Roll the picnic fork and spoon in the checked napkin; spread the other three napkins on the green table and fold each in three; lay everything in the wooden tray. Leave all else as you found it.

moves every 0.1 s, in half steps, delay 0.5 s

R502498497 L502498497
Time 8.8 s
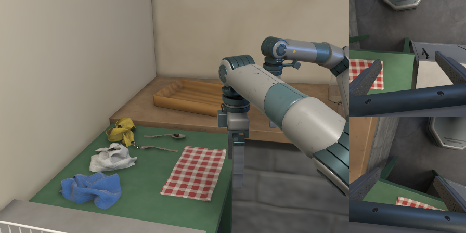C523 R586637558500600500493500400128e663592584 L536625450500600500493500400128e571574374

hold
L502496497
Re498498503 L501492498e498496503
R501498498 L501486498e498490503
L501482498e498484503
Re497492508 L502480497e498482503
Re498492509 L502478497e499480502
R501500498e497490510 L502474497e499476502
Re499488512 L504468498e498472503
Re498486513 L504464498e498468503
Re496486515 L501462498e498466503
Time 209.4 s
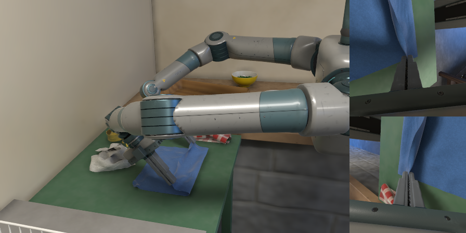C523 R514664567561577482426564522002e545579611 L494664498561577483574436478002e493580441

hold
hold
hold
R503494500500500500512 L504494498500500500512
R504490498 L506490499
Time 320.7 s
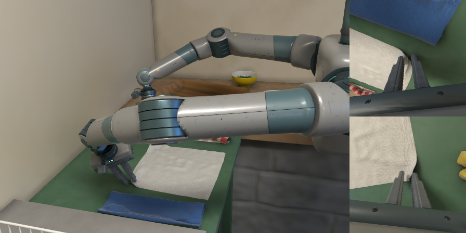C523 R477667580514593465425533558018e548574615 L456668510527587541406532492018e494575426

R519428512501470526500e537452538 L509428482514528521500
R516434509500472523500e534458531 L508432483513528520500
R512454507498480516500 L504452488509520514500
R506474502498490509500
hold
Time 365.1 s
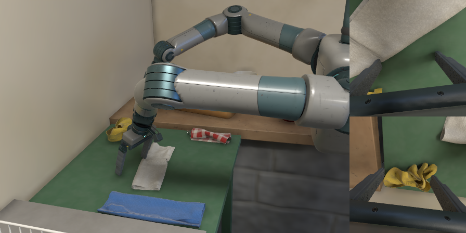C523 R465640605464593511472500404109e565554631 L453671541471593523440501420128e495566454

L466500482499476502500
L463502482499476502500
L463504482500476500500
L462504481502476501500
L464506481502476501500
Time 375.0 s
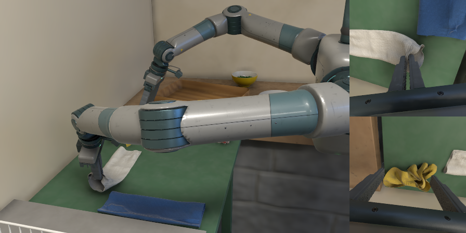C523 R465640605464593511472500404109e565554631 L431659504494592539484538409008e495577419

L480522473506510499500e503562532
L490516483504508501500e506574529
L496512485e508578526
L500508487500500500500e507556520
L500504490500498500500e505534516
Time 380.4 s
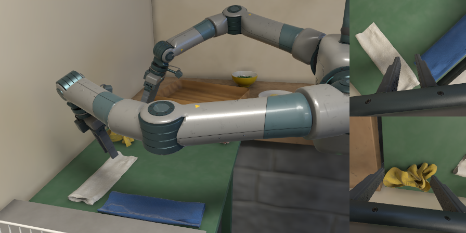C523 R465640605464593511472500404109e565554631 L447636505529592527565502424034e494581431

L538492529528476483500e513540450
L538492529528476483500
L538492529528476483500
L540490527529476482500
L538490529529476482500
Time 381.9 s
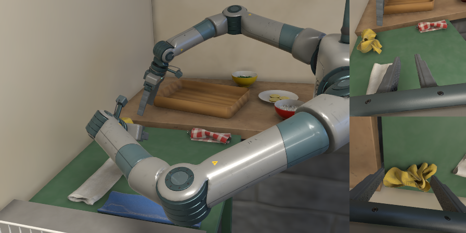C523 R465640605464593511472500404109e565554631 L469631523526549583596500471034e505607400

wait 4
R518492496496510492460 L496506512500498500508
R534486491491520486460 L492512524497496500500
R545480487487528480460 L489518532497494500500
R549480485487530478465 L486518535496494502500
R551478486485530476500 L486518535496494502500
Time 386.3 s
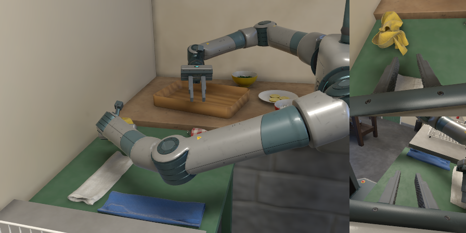C523 R521619571494539408400496505034e608577656 L449656566505560580600499494042e499610447

R525490474476516502500 L496512519
R514494485487508500500
R505496494 L500500500
hold
hold
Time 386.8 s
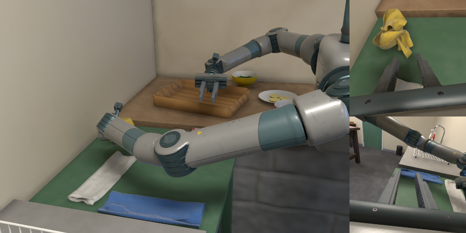C523 R528617563478515404402498522034e620584658 L446661572503561579600500496042e500611455

hold
hold
hold
hold
L501496496
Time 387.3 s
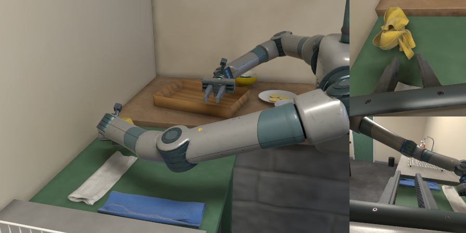C523 R531616560471504404404500529034e625588659 L445662575503562579600499497042e501611459

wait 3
L506504509
L507514520
L509520532
L508524536
L507526538
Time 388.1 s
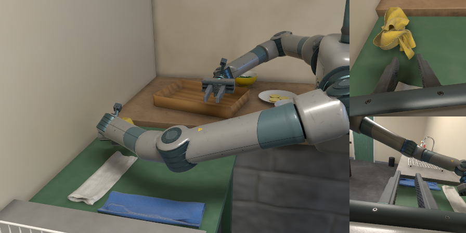C523 R531616560471504404404500529034e625588659 L445662575502562579600500497042e501611459

L507528538
L505520526
L505510514
hold
hold
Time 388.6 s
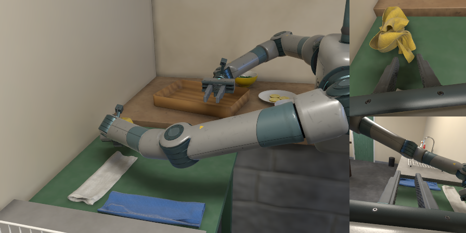C523 R531616560471504404404500529034e625588659 L446666580503562579600499497042e503612466

hold
hold
hold
L502496497500500500460
L502496497500500500460
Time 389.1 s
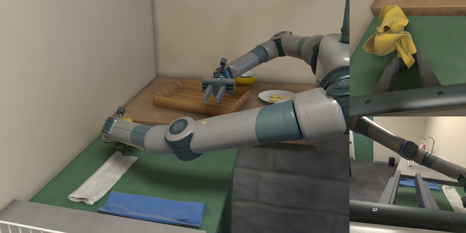C523 R531616560471504404404500529034e625588659 L446670585503562579600499497042e507612475

L504496495500500500474
hold
hold
hold
hold
hold
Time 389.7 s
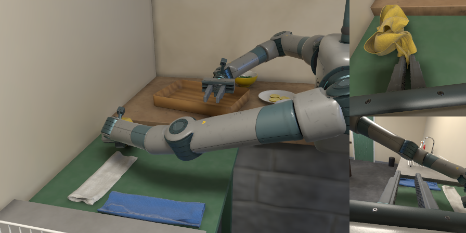C523 R531616560471504404404500529034e625588659 L446670585503562579600499497002e507612476

hold
hold
hold
hold
hold
hold
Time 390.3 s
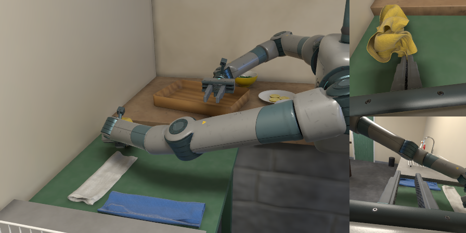C523 R531616560471504404404500529034e625588659 L446670585503562579600499497002e507612475

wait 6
L508464496497500500500
L511432498494500501500
L514404498493500502500
L517398500493500500500
L518398499493500500500
L520400500493500500500
L522402497490502500500
L526402495487502500500
L529400492486502502500
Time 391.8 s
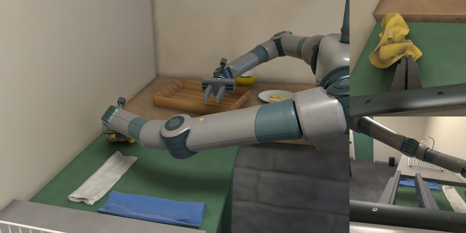C523 R531616560471504404404500529034e625588659 L447657585502565576600500498002e502605469

L532402491484502501500
L534402491484504501500
L534402491484504501500
L534402491484504501500
L536402489484502501500
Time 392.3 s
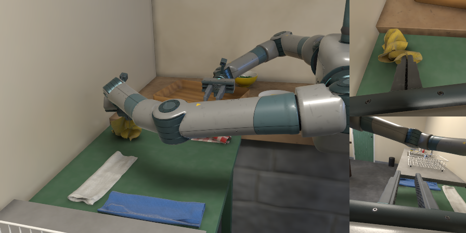C523 R531616560471504404404500529034e625588659 L451639585502569572600500497002e499594467

L537402488484502501500
L538404483484502501500
L539404475480504500500
L543406467476506502500
L544408458473506502500
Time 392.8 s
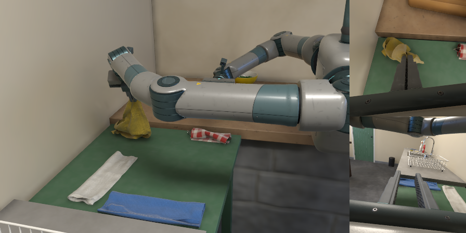C523 R531616560471504404404500529034e625588659 L457619584503577564600500495002e497578467

L548410453470506503500
L546410449470506503500
L547408448468506503500
L547408448469506504500
L549408449470506503500
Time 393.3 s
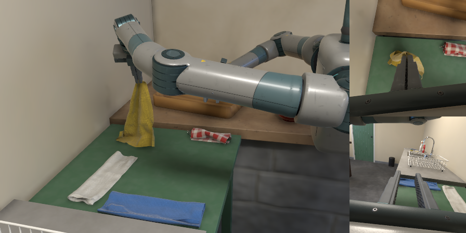C523 R531616560471504404404500529034e625588659 L466598579504586550600500492002e500558470

L547412445470506503500
L547416441470506503500
L549424429466506505500
L550430420465508506500e540434510
L550438410462508507500e543424500
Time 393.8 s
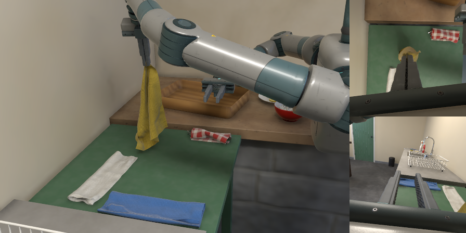C523 R531616560471504404404500529034e625588659 L476579569503595530599501488002e506540474

L551442406462508507500e550414487
L550444400462508507500e556406482
L552446399462508507500e564406481
L550450397462506507500e567410481
L550454397464506505500e567416478
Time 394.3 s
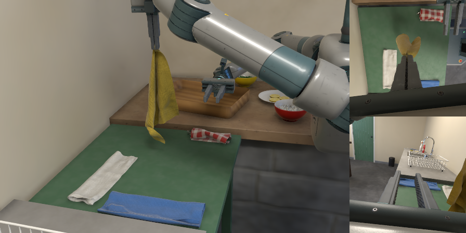C523 R531616560471504404404500529034e625588659 L484564557501600510599501484002e512529476

L551464396465506506500e566420469
L551472393468506506500e566426462
L552482389470506507500e556436452
L550488390472506507500e547448451
L547492398472506507500e550452460
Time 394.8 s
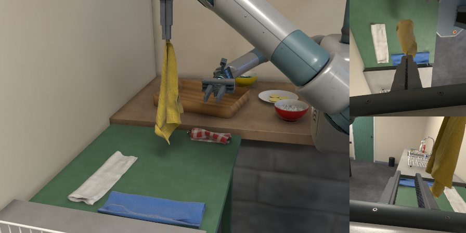C523 R532616560471504404404500529034e625588659 L495554537495598483598501478002e524509471

L541492409472504507500e550458473
L535494431479504504500e537470481
L525496454e520484483
L513498472
hold
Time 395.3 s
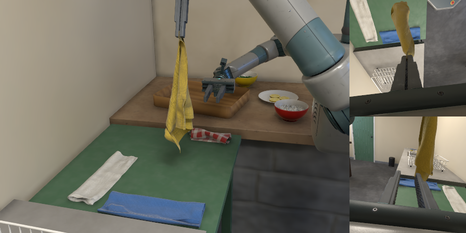C523 R531616560471504404404500529034e625588659 L506549513488591460596500473002e540491459

hold
hold
hold
hold
hold
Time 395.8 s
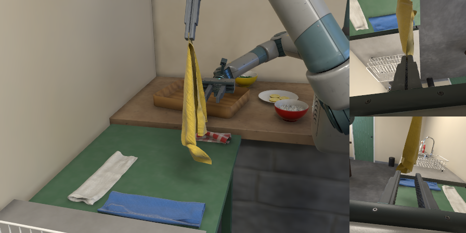C523 R531616560471504404404500529034e625588659 L511548504486587452596500471002e545486454

L500500497
hold
hold
hold
hold
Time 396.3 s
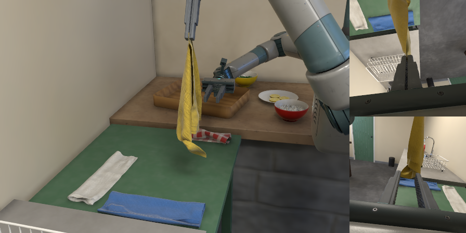C523 R531616560471504404404500529034e625588659 L511548504486587452596499471002e545486454

hold
hold
hold
hold
hold
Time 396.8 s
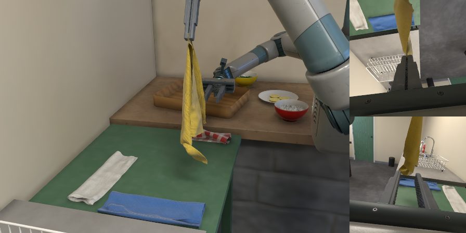C523 R531616560471504404404500529034e625588659 L510549504486587452596499471002e545487454

hold
hold
hold
hold
hold
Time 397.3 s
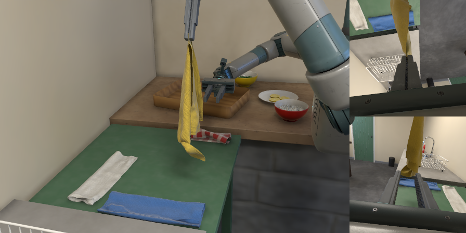C523 R531616560471504404404500529034e625588659 L510549504486587452596499471002e545487454

hold
hold
hold
hold
hold
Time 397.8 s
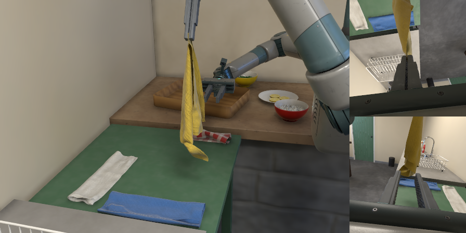C523 R531616560471504404404500529034e625588659 L510548504486587452596499471002e545487454

hold
hold
hold
hold
hold
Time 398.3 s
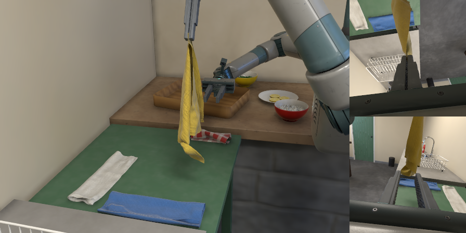C523 R531616560471504404404500529034e625588659 L510548504486587452596499471002e545487454

hold
hold
hold
hold
hold
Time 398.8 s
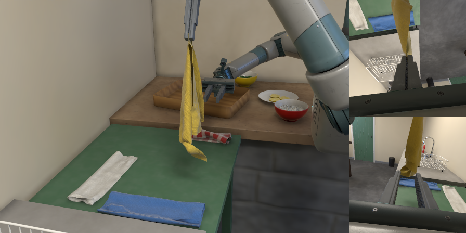C523 R531616560471504404404500529034e625588659 L510548504486587452596499471002e545487454

hold
hold
hold
hold
hold
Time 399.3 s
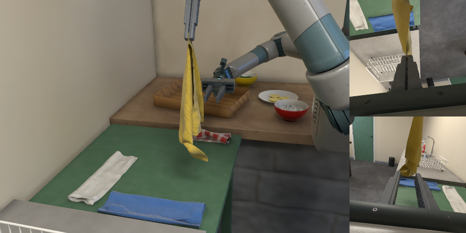C523 R531616560471504404404500529034e625588659 L510548504486587452596499471002e545487454

hold
hold
hold
hold
hold
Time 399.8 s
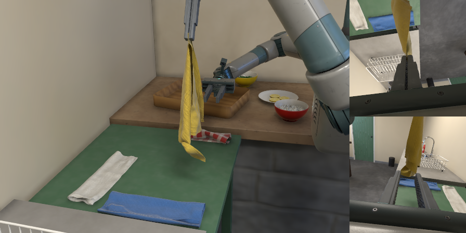C523 R531616560471504404404500529034e625588659 L510548504486587452596499471002e545487454

hold
hold
hold
hold
hold
hold
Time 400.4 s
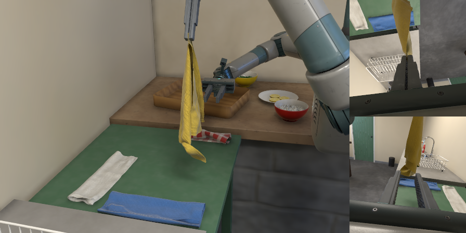C523 R531616560471504404404500529034e625588659 L510548504486587452596499471002e545487454

hold
hold
R499498492 L502500497500486500500
R495498486 L502500497500472500500
R494496481 L501500496500462500500
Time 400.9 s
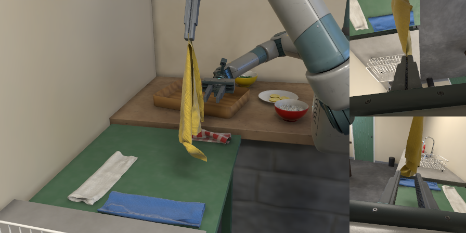C523 R531616560471504404404500529034e625588659 L510548504486587452596499471002e545487454

R493496482 L501498496500460500500
R494496481 L501498496500458500500
R494498481 L504498495499458502500
R494498481 L504498495499458502500e494510525
R494498481 L502498497500458500500
R493496482 L501498498500458500500
R493496480 L501500498500458500500
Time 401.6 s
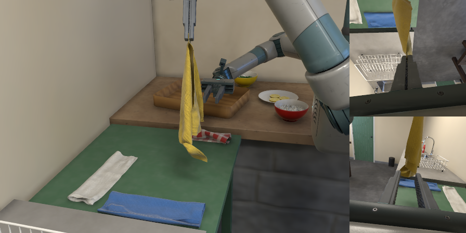C523 R530616558471504404404500529034e623588658 L510549504495587450599499489002e544488457

R491496478 L502500497500460500500e495508516
R492496477 L504498495500460500500
R492496477e478500496 L504498495500458500500e504502515
R492498477e480500497 L504498495500458503500
R491498476e476500495 L501498496500458503500e502502514
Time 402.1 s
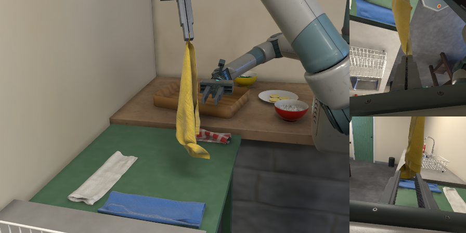C523 R529615555471504404404500529034e620589658 L510548504511586451598499520002e542490461

R492498474 L501498496500458500500
R492496474 L501498496500458500500
R492496474 L502500497500458500500
R492496477 L502498497500458500500
R494498475 L502498497500458500500e478510483
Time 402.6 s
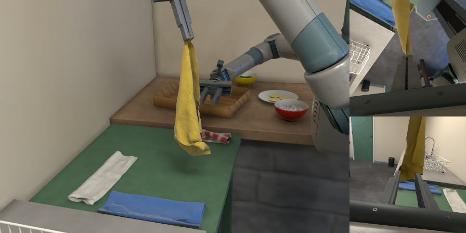C523 R527615550471504404404500529034e616589657 L510549504525586456588500548002e542490463

R494498475 L502498497500458500500e470514473
R492498474 L502500497500460500500e467516465
R491498476 L502500497500460500500e466516462
R491498476 L502498497500458500500e469516459
R492498477 L502498497500458500500e470516457
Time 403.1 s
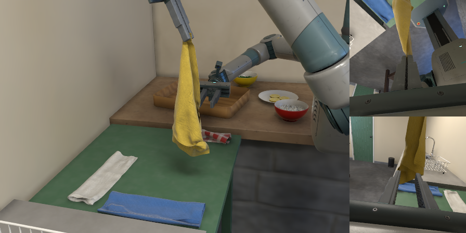C523 R525615545471504404404500529034e611590656 L510549504538586466567500575002e541491461

R492498477 L502498497500458500500e472516454
R492496477 L502498497501458498500e473516452
R492496474 L502498497503458500500e476514452
R492498474 L502498497500458500500e477516450
R492498477 L501498496500460500500e481514453
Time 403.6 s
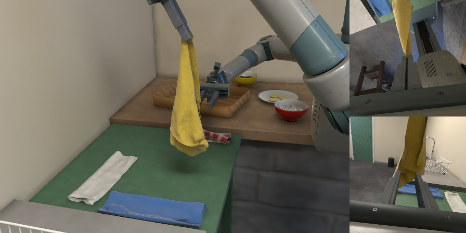C523 R523615541471504404404500529034e607591655 L510549504546586479541500591002e535493452

R495498484 L501498496500472500500
hold
hold
hold
hold
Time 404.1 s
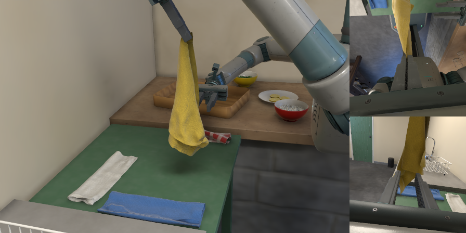C523 R520615536471504404404500529034e603592654 L510549504550586494512500599002e531495441

hold
hold
hold
R502498497
hold
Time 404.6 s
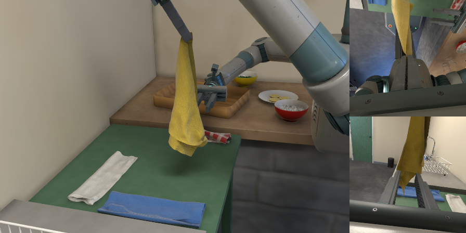C523 R520615535471504404404500529034e602593653 L510548504551586498503500600002e531495439

hold
hold
hold
hold
hold
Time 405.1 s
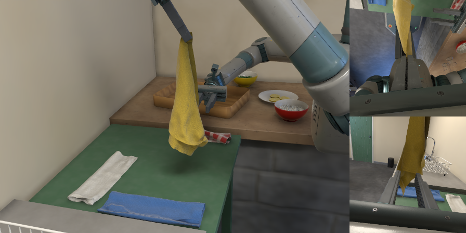C523 R520615535471504404404500529034e602593653 L510549504551586498503500600002e531495439

hold
hold
hold
hold
hold
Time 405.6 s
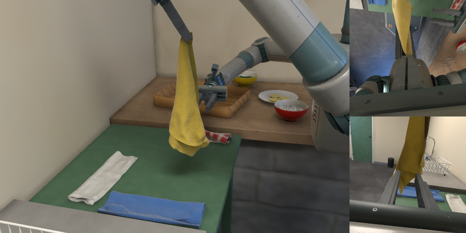C523 R520615535471504404404500529034e602593653 L510548504551586498503500600002e531495439

hold
hold
hold
hold
hold
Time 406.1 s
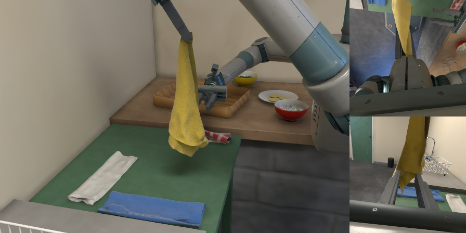C523 R520615535471504404404500529034e602593653 L510549504551586498503500600002e531495439

hold
R494496485500510500488
R482494474500520500500
R478492463500526500500
R475490464500530500500
R475492464500530500500
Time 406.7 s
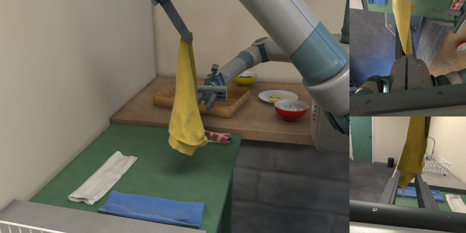C523 R520615535471504404404500529034e602593653 L510549504551586498503500600002e531495439

R475492464500530500500
R475492464499530502500
R474492465500530503500
R469494462500534500500
R463496459500536500500e456584452
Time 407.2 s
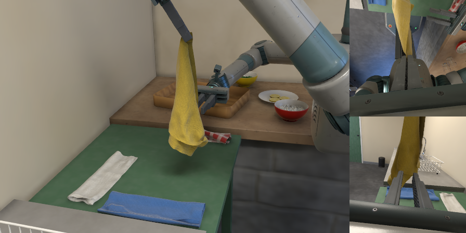C523 R516614529457504410410500543022e601598652 L510548504551586498503500600002e531495439

R457498457500538500500e446592439
R457498460500536500500e443590432
R470498473500526500500e457562447
Re477534470
hold
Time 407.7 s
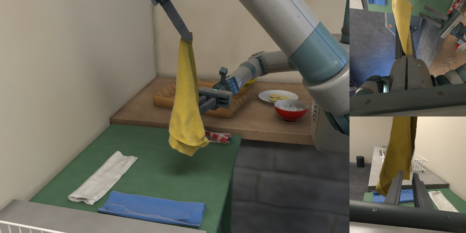C523 R510612522438504421421500562022e595612646 L510548504551586498503500600002e531495439

R501498498
hold
hold
hold
hold
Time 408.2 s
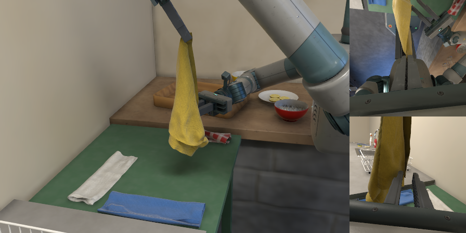C523 R503612516425504434434500575022e588624637 L510549504551586498503500600002e531495439

hold
hold
hold
hold
R494498491
R486498485
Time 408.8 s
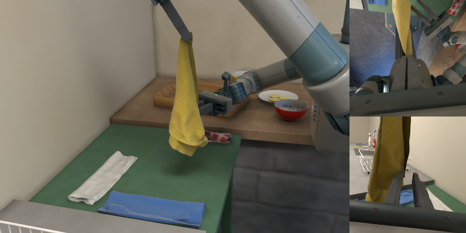C523 R503612516424504435435500576022e588624636 L510549504551586498503500600002e531495439

R478498479
R477498478
R480498477
R481498478
R484498481
R484498481
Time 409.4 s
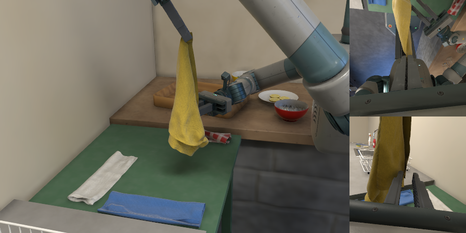C523 R502612515424504435435500576022e586624635 L510548504551586498503500600002e531495439

R483498482
R483498482
R490498487
hold
hold
